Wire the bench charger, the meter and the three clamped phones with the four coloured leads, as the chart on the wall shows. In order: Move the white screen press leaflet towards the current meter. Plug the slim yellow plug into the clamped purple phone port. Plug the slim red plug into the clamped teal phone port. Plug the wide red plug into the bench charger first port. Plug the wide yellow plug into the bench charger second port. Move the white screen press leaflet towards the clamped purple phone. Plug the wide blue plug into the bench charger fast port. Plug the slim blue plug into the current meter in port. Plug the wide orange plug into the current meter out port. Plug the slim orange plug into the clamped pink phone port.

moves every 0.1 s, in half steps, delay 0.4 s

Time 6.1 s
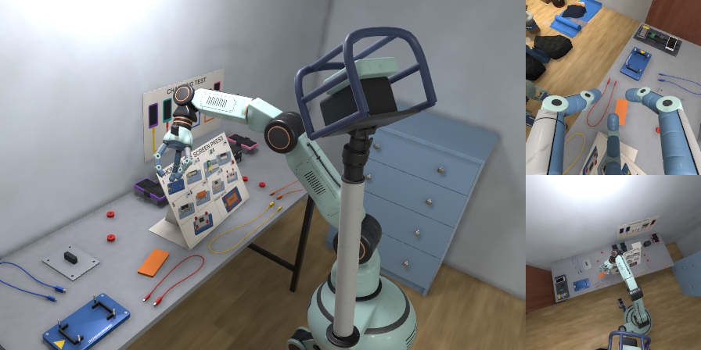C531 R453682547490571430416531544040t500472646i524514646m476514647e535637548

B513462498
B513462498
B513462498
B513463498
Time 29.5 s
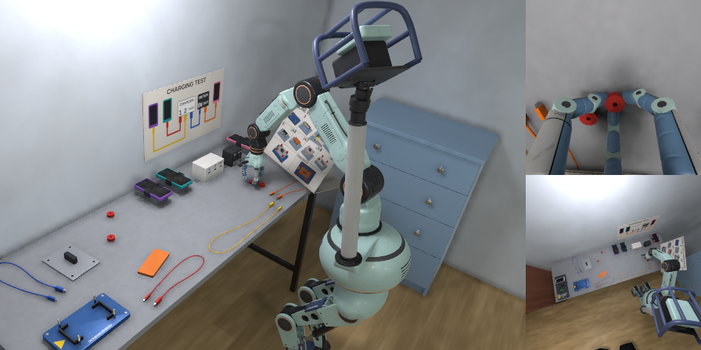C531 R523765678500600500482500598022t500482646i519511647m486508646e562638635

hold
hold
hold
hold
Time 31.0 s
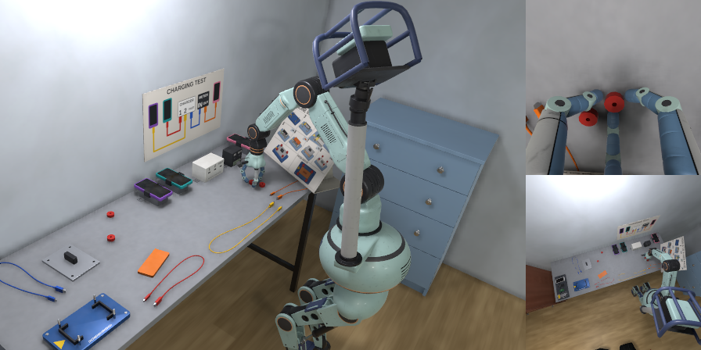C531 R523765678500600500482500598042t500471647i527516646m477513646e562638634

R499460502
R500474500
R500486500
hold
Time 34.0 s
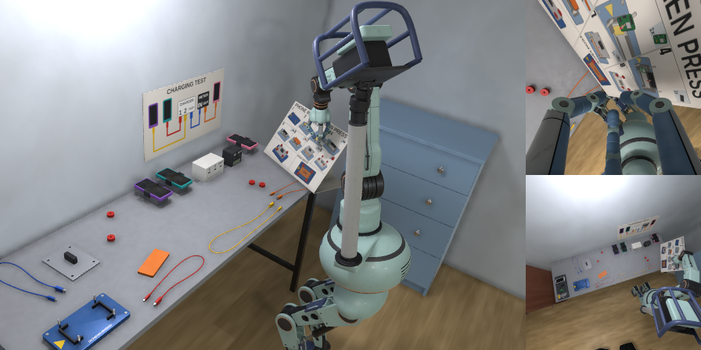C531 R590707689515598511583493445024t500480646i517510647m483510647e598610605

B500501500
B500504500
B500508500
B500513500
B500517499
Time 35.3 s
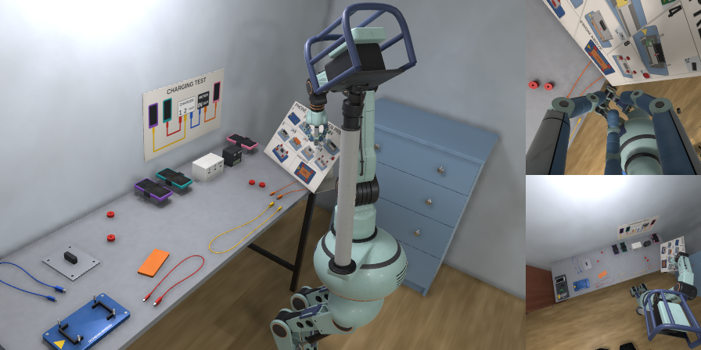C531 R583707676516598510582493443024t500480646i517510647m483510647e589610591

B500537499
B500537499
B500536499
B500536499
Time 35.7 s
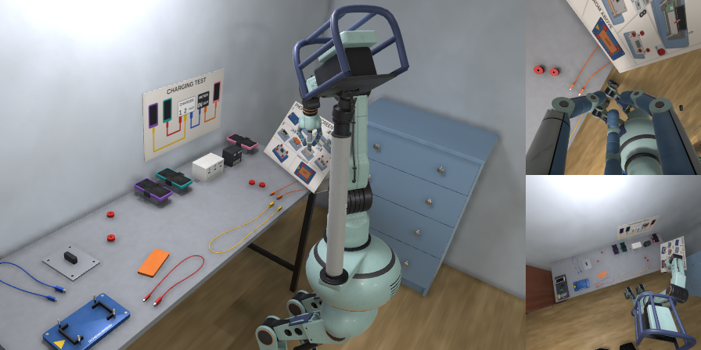C531 R574707664516598510582493443024t500480646i517510647m483510647e580610578

B500535499
B500532499
B500529500
B501526500
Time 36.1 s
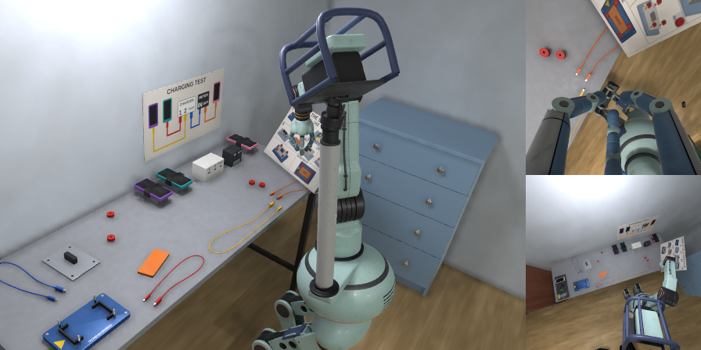C531 R566707652516598510582493443024t500480646i517510647m483510647e573610568

B501523499
B500520499
B500516500
B500512500
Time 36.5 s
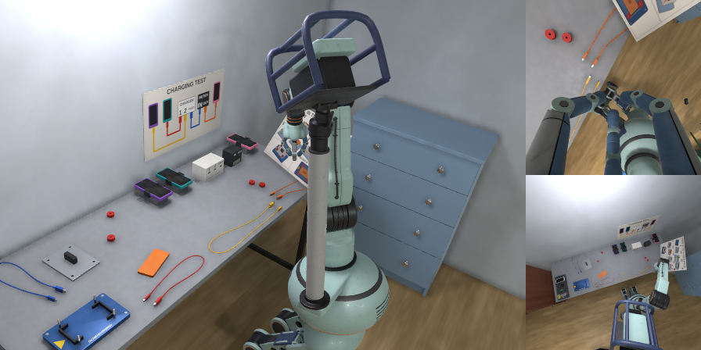C531 R558707640516598510581493442024t500480646i517510647m483510647e565610556

B500507500
hold
hold
hold
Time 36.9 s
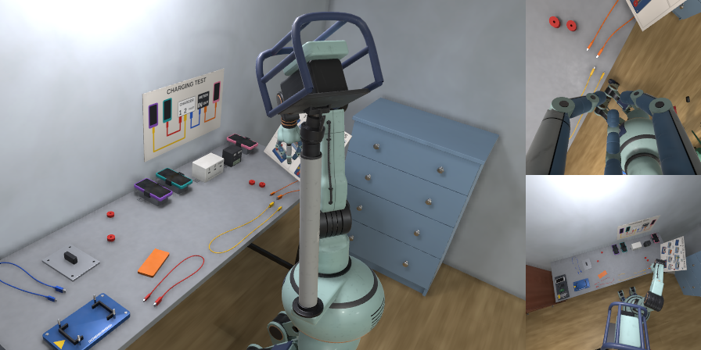C531 R553707632516598510581493442024t500480646i517510647m483510647e559610548

hold
hold
R500514500
R499534502
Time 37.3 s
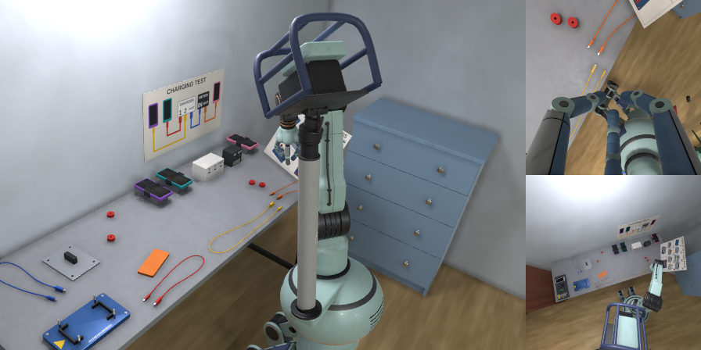C531 R552707632516598510581493442024t500480646i517510647m483510647e558610547

R497564500
R497590498501500498500
R494610495
R495618493
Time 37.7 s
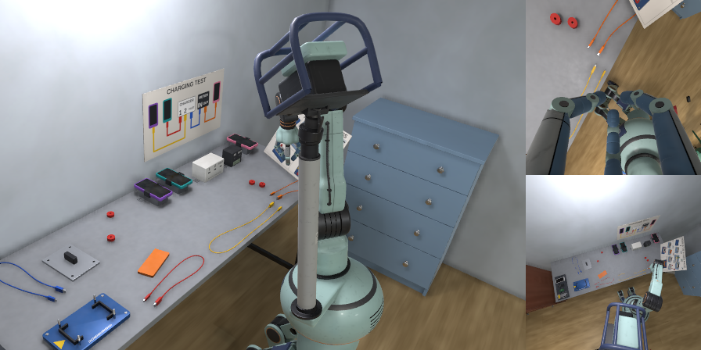C531 R552708631516598510581493442024t500480646i517510647m483510647e558610548

R496612492
R496602492500500503500
R497588495
R500576497
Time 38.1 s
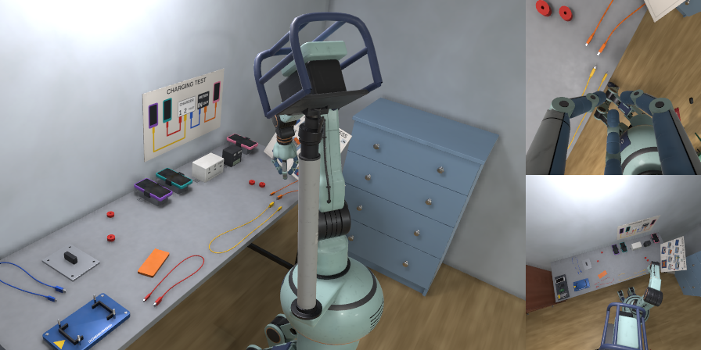C531 R551726631517598510581492442024t500480646i517510647m483510647e555613557

R500558497
R500538497
R500520497
R500506500
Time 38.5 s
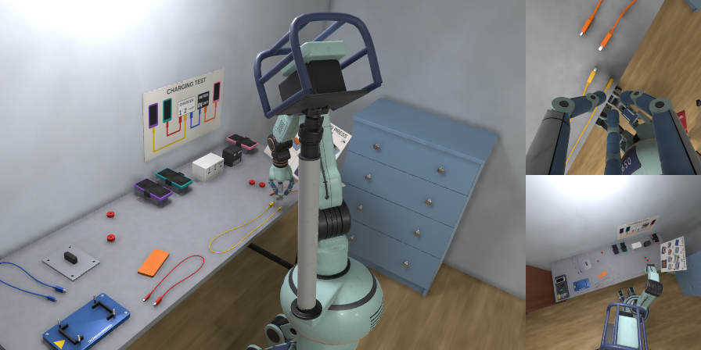C531 R550749630516598510581493442024t500480646i517510647m483510647e551620570

hold
hold
R503510502
R508520503
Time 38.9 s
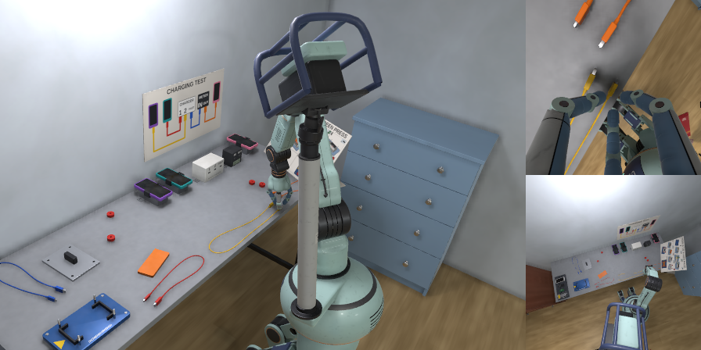C531 R550759629516598510581493442024t500480646i517510647m483510647e548624576

R506522505
R503520502
R500512500
hold
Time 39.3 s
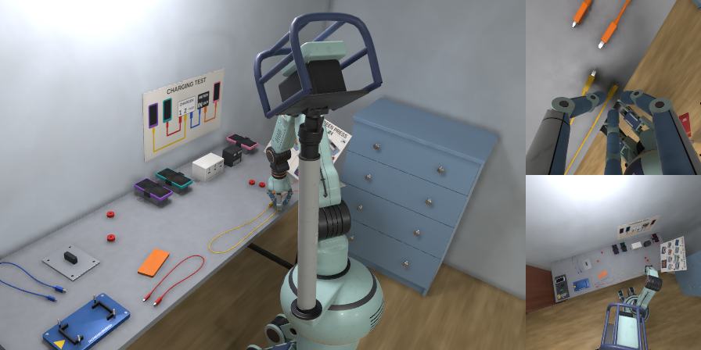C531 R551761630516598510581493442024t500480646i517510647m483510647e548625578

hold
hold
R500502500
R500504500
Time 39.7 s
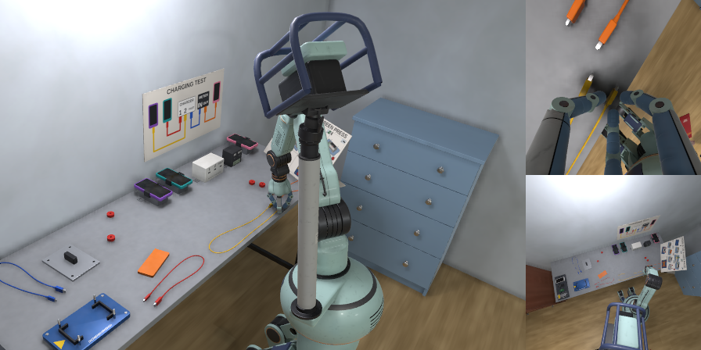C531 R551763630516598510581493442024t500480646i517510647m483510647e548626580

R500506500
R500508500
R500508500
R500500500
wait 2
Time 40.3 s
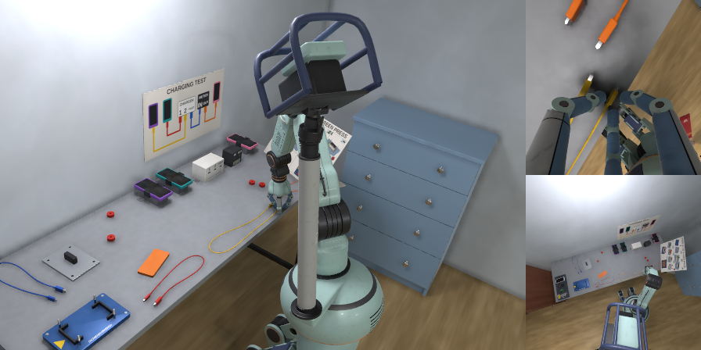C531 R551764630516598510581493442024t500480646i517510647m483510647e547627581

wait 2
Rm499501500
Rt500502500i498499500m502499500
R502500501500498500500t500505500i496498500m504498500
Ri495498500
Rt500505500i495497500m504498500
R499502502t500505500i495497500m504497500
Rt500505500i495497500m504497500
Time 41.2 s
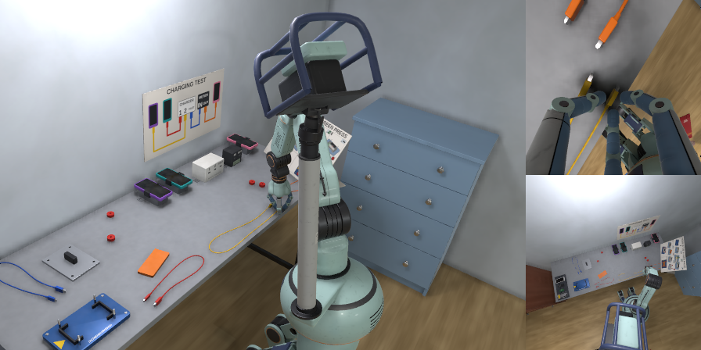C531 R551765630516598510581493442022t500481646i516509647m484509646e548627581

Rt500499500i500499500m504497500
Rt500499500m505497500
Rm505497500
Ri500500499m506497499
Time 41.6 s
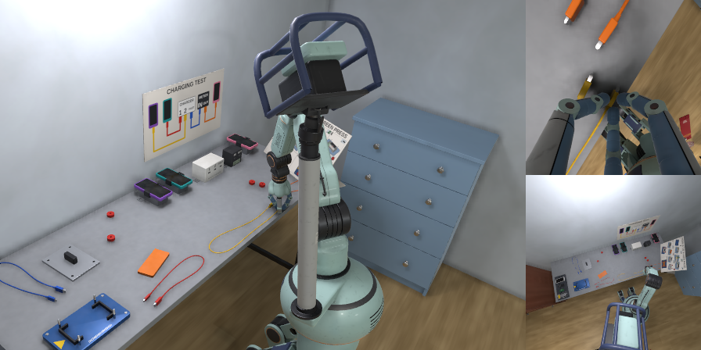C531 R552765630515598510582493443012t500486647i512507647m488507647e547627581

Rt500504499i495498498m503498498
Rt500507496i491495495m506495495
R500498500t500510495i489494494m508494493
R501494498t500509496i491494495m509494494
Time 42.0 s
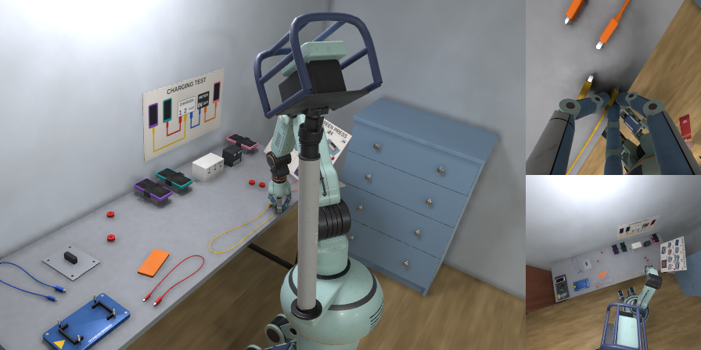C531 R551765630515598510582493443009t500485647i512506647m492505648e547627581

R500490500t500507497i493495496m508494495
R500486500t500506498i495496498m506495497
R500484500
R500484500
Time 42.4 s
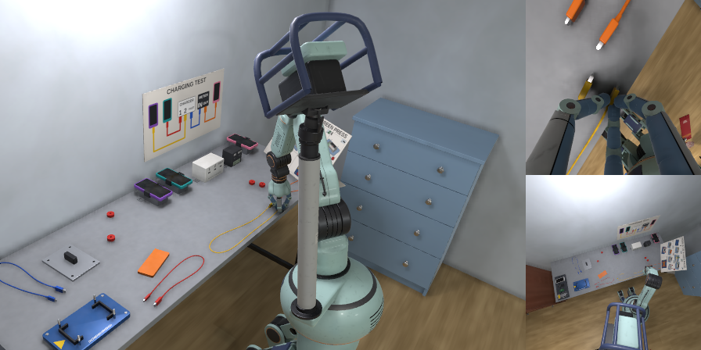C531 R551764630515598510582493443004t500487646i507505645m494505646e548627581

R500486500
R500492500
hold
hold
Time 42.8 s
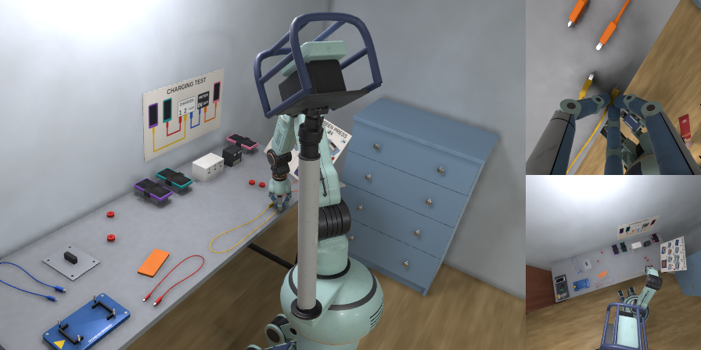C531 R551762630515598510582493443004t500487647i507505646m494505647e548626579

R502484501t500508497i493495496m508494495
R499468502498498499500t500512494i488492492m513491491
R485452493490494503500t500515492i485490489m517489488
R466448481478488508500
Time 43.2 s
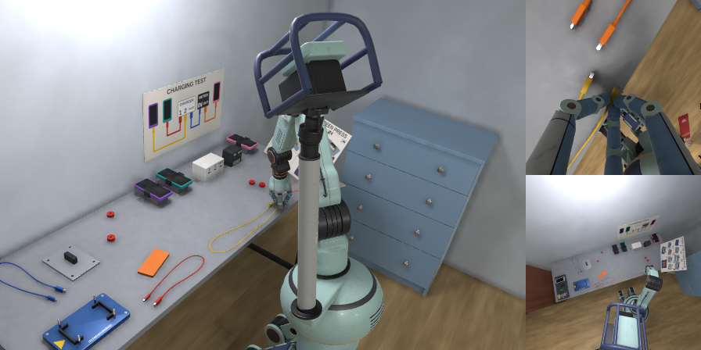C531 R551760630515598510582493443004t500487647i507505646m494505647e549625578

R434474471465478521500t500516492i484490489m517489487
R403504461455468534500t500517490i482488487m519487485
R387514462456464542500t500519489i480487485m521486483
R382510465463466550500t500520489i479487484m522486482
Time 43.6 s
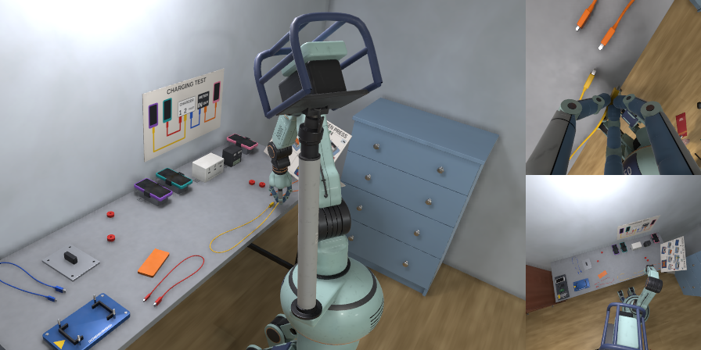C531 R550753630515599508583492445003t500487647i506505645m494505646e550622574

R382504465469468555500
R381500464471468559500
R383498464475470564500
R382498465479474568500
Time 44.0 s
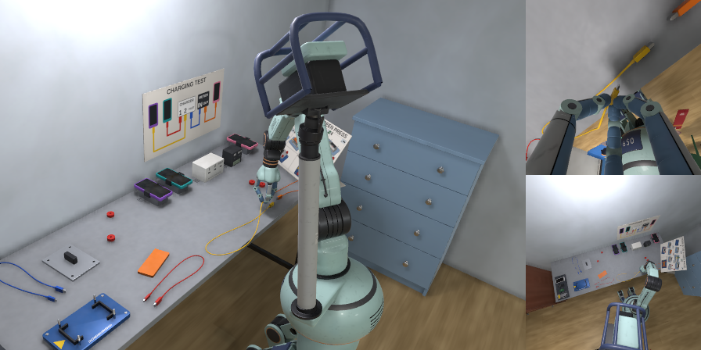C531 R528751621492597478595501469002t500488646i506505645m495505646e546626579

R382498465483478573500
R384496467488482577500
R386496471493488583500
R391498477497496587500
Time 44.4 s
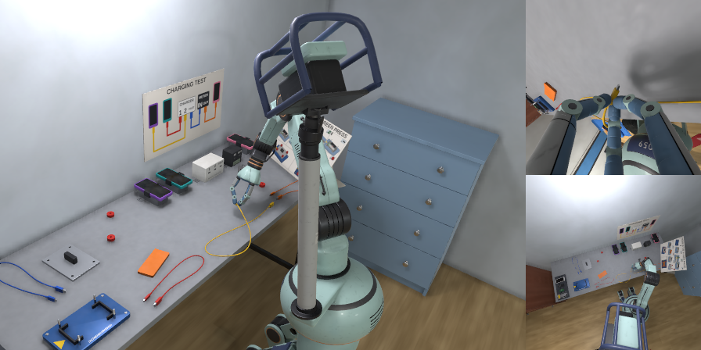C531 R501751612460580454591539488002t500488647i506505645m495505646e541636588

R401502490504506585500
R412508502509514579500
R432526512509514553500
R452542518506510528500
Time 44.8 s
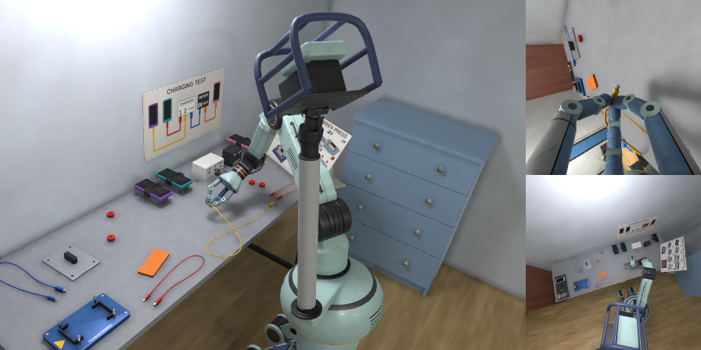C531 R478749606435550443563577494002t500488647i506505645m495505646e535646595

R468542518
R480532512499502504500
R491520505499502502500t500517491i482488487m519487486
Rt500514493i485490490m516489489
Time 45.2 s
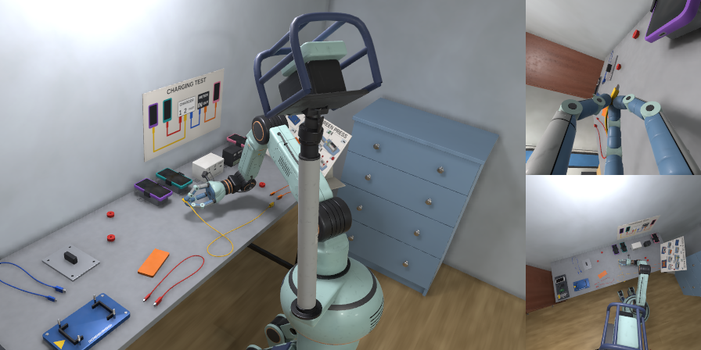C531 R457751607415511449514599498002t500488647i506505645m495505646e525668603

hold
hold
R491502508t500518490i481488486m520487485
R482504516498500499500t500519489i480488485m521486484
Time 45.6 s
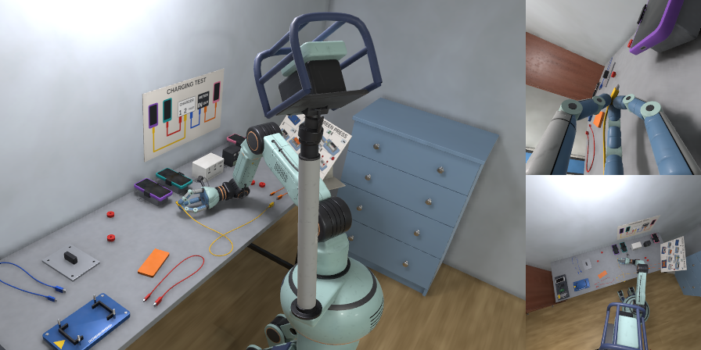C531 R453757609414508450510599498002t500488647i506505645m495505646e523674604

R472508526497500498500
R464508533497502498500
R468508528t500520488i479487483m522485482
R477504520497502500500t500522487i476485481m524484479
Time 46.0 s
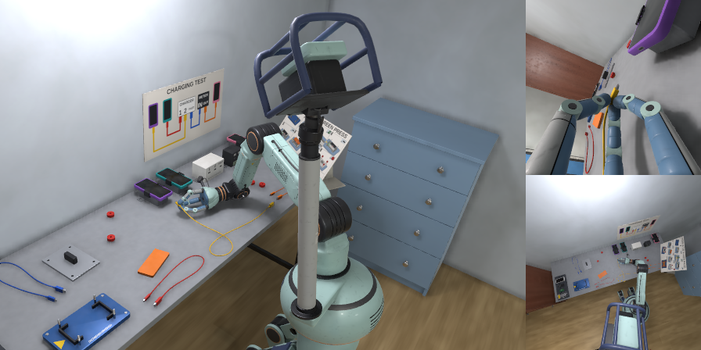C531 R453757609413508451510599498002t500488647i506505645m495505646e523675604

R488502508t500521487i477486482m523485480
Rt500518489i480488485m520486483
Rm520486484
hold
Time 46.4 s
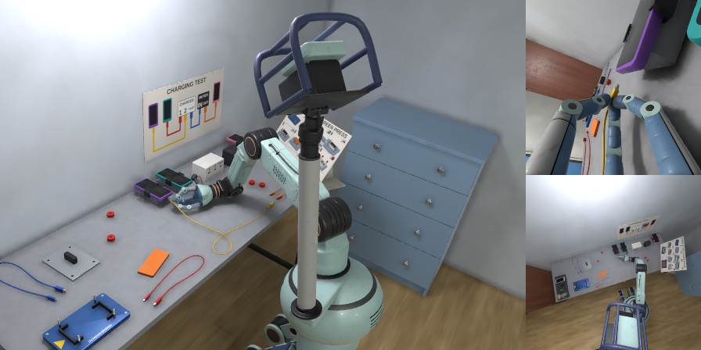C531 R445759616413508451512599496002t500488647i506504645m495505646e521681605

R500500503
R498498509
R496498512498500499500
R495500509
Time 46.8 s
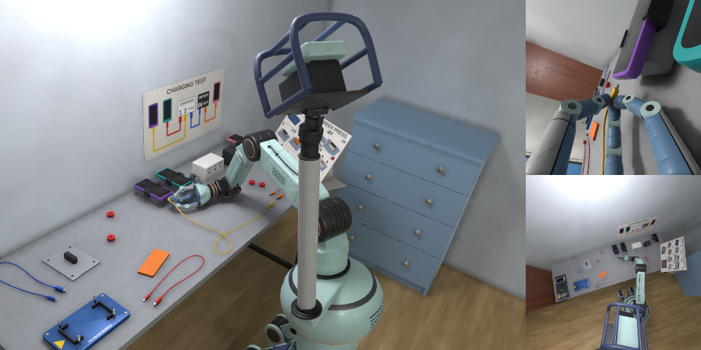C531 R444759617413508451512599495002t500488646i506504645m495504646e521682604

R496500505
R497500500
R497502498
R497502498
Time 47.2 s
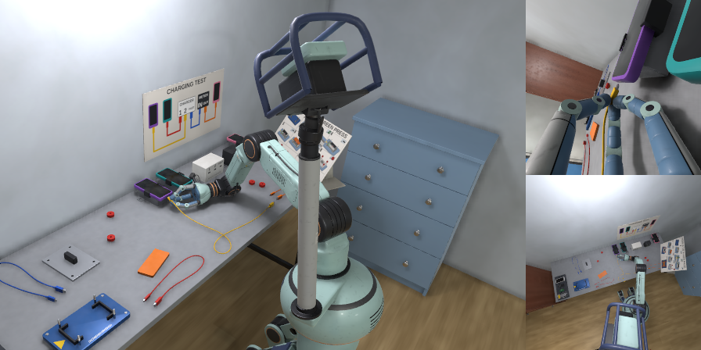C531 R444758619413508451512599494002t500488646i506504645m495504646e521682605

R497500498
R497500500
R495500503
R496500505
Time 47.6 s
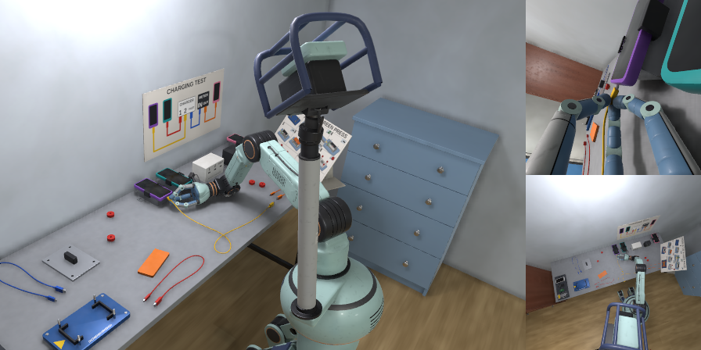C531 R443759619413508451512599494002t500488646i506504645m495504646e521683605

R495500506t500521488i478486483m523485481
Rt500523486i475485479m526483477
R493500505t500525484i473483476m528482474
hold
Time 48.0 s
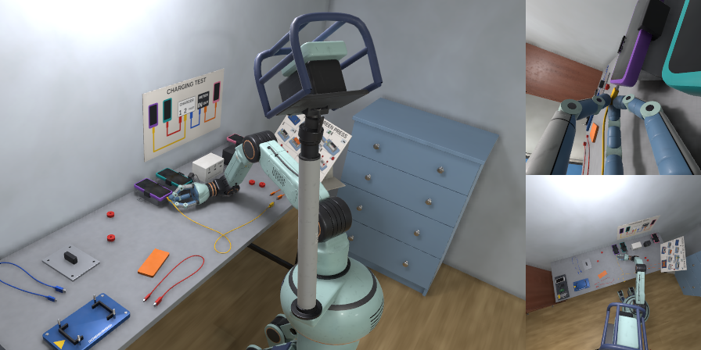C531 R443759619413508451512599494002t500488646i506504645m495505646e521683605

hold
R497500508
R498500512
R500500513
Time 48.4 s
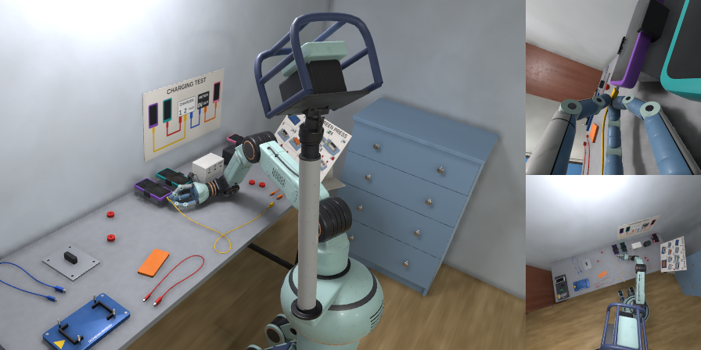C531 R442759619413508451512599494001t500488646i505504645m495504646e520684605

R500500513
R500500513
R502500514
hold
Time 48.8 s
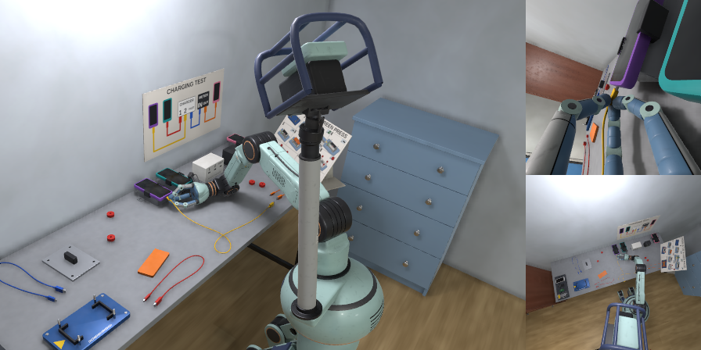C531 R443759620413508451512599494001t500488646i505504645m495504646e521684605

hold
R495500506
R492500507
R491500508
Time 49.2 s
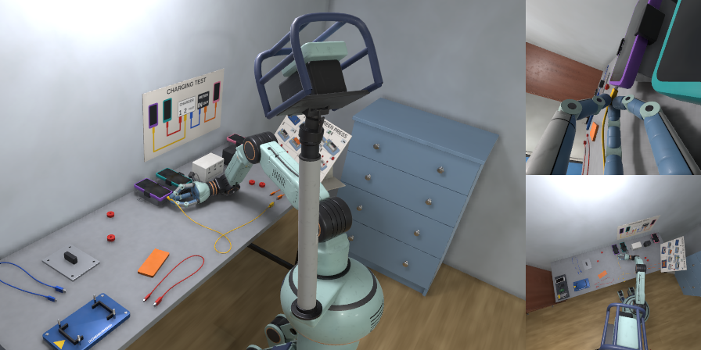C531 R444759621414508450512599495001t500488646i505504645m494504646e521684606

R491500508
R488500511
R486500514
R484500513
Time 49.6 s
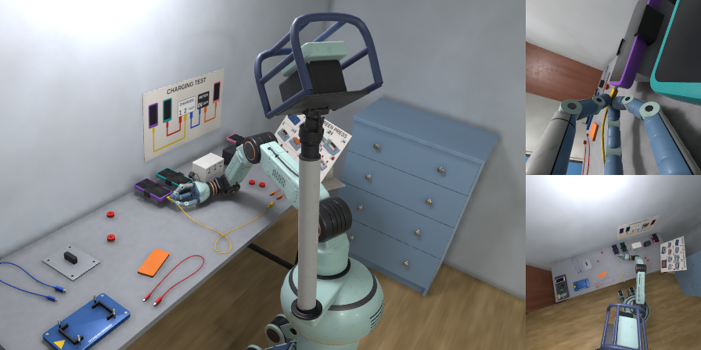C531 R443759620414508450512599495001t500488646i505504645m494504646e521684605

R484500513
hold
hold
Ri476483478
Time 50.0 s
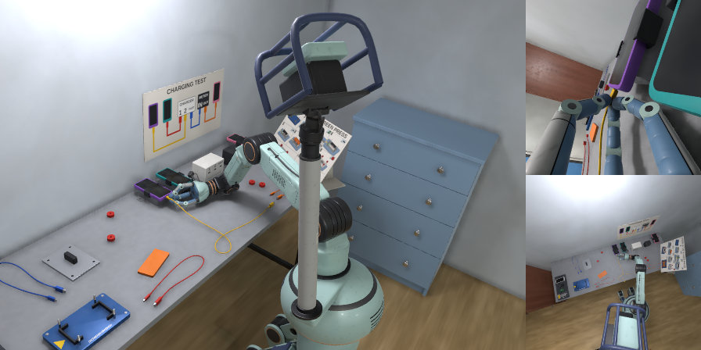C531 R442759621414508450512599495001t500488646i504504644m494504646e521685605

hold
R488502506t500519489i481487484m523485482
R496500502t500507497i493495496m509495495
R504500498t500499500i501500500m499500500
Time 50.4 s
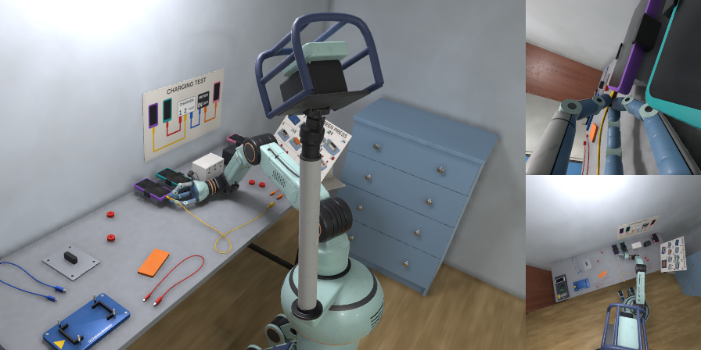C531 R442758622414508450512599495001t500488646i503505644m494505646e521686606

R504500498t500497500i502501500m498501500
R504500498t500497499i502501499m497501499
R509498502
R516498505t500495500i505503500m493503500
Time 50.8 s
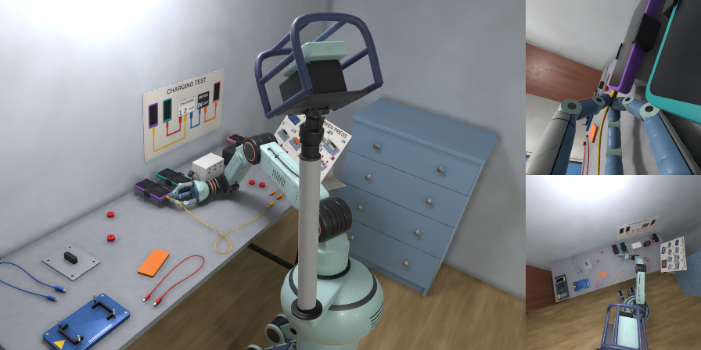C531 R442758622413508451512599495003t500487647i504505645m493506647e521685606

R524496509t500496500i508503501m490504500
R530492511i509503502m493503501
R528488510t500499500
R523482506i504501501
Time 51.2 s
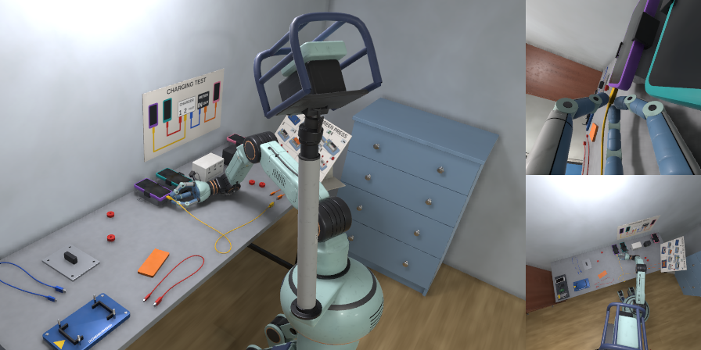C531 R444758622413508451512599494009t500484646i507507644m491507646e522684606

R529468505
R536450503
R532438498
R525434494
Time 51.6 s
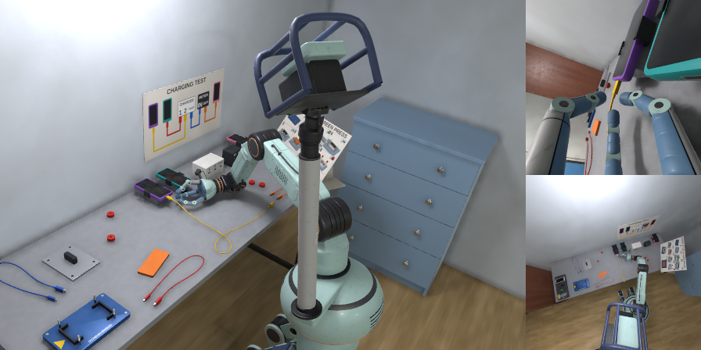C531 R451756624413508451512599494023t500480646i516510646m483510647e526681607

R516450492
R509468495500498500500
R506484499
R503496500
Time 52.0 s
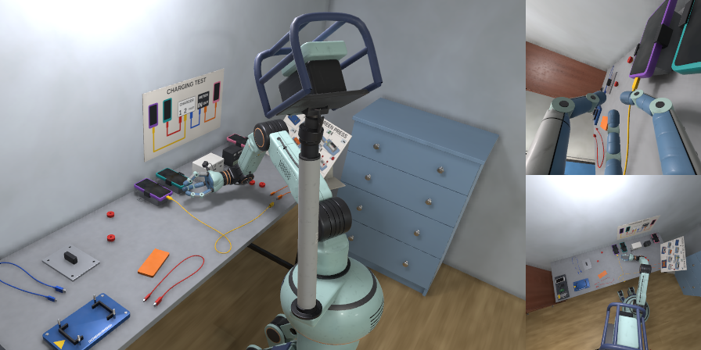C531 R457743624413508452512599494024t500480646i517510646m483511647e530668606

hold
hold
R493502487502494497500
R485504468506488492500
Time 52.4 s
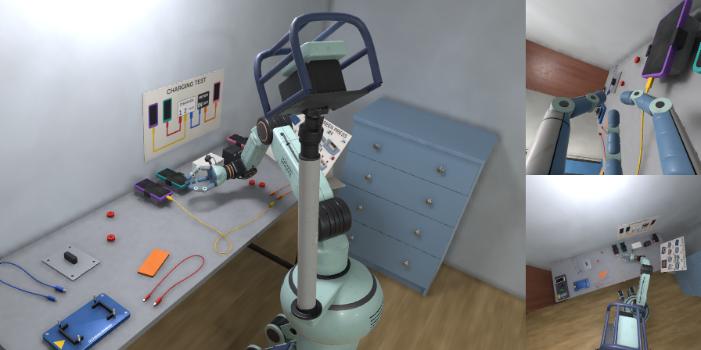C531 R459739623413508451512599495024t500480646i517510646m483511647e531664604

R476506437512480489500
R468508411518470484500
R466508394526462480500
R471510382532458479500
R480510374536452480500
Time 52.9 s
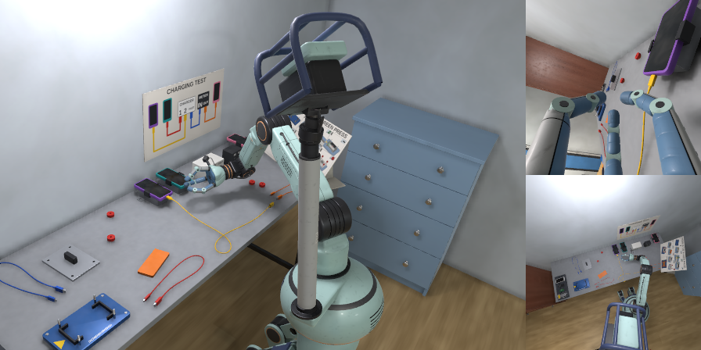C531 R457739620416511447515599497024t500480646i517510646m483511647e530663603

R487508375542448482500
R494510375550444486500
R498512376553440491500
R499514382554436497500
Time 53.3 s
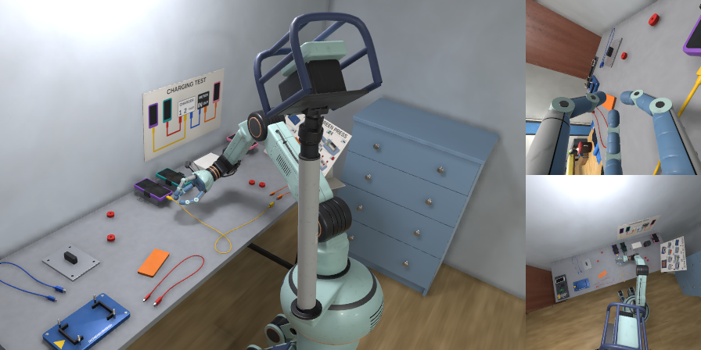C531 R451742593439536430527593525024t500480646i517510646m483511647e520652589

R499516385554434499500
R496514389552434505500
R493512390550432511500
R489510389546430519500
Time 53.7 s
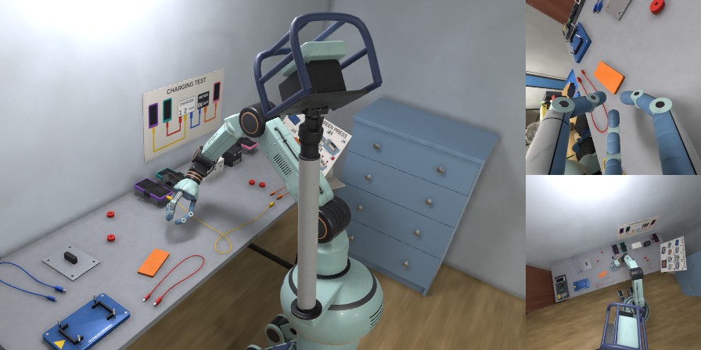C531 R450746566474567431514574566024t500480646i517510646m483510647e514641570

R484508385541430522500
R480502380537430527500
R478496376532430530500
R481490383525436530500
